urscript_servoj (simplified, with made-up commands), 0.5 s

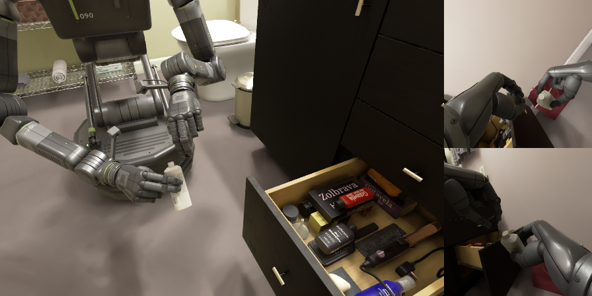R joints 54 19 -63 74 -139 -19 -140, 609 74 443, 23 89 -40, 84 3 55, 19, tips 15 32 124, 24 65 125, 7 65 126, -10 43 56, -22 42 51. L joints 33 19 -27 124 -9 -58 17, 591 118 525, 50 4 -87, -83 31 -46, 13, tips 15 -32 124, 23 -58 125, 6 -61 125, -10 -43 56, -22 -42 51. Torso joints 16. Camera 1069 29 920, -73 27 -63, 36 93 -1
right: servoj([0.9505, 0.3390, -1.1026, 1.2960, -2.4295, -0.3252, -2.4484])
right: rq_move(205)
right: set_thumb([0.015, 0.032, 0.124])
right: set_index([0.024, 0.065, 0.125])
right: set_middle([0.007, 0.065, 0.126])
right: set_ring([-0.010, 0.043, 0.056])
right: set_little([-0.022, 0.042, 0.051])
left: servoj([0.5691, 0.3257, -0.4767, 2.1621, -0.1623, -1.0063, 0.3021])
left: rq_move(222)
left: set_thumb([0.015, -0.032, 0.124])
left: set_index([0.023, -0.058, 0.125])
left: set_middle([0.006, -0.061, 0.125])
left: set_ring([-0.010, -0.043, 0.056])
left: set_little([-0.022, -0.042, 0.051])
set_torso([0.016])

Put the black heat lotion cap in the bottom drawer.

right: servoj([0.9727, 0.3223, -1.1189, 1.2858, -2.4116, -0.2909, -2.4154])
right: rq_move(244)
right: set_thumb([0.018, 0.061, 0.111])
right: set_index([0.021, 0.047, 0.119])
right: set_middle([0.006, 0.051, 0.119])
right: set_little([-0.021, 0.042, 0.051])
left: servoj([0.7331, 0.5362, -0.3225, 1.9234, 0.2608, -0.9721, 0.2225])
left: rq_move(254)
left: set_thumb([0.016, -0.047, 0.120])
left: set_index([0.022, -0.053, 0.123])
left: set_middle([0.006, -0.053, 0.122])
left: set_little([-0.021, -0.042, 0.051])
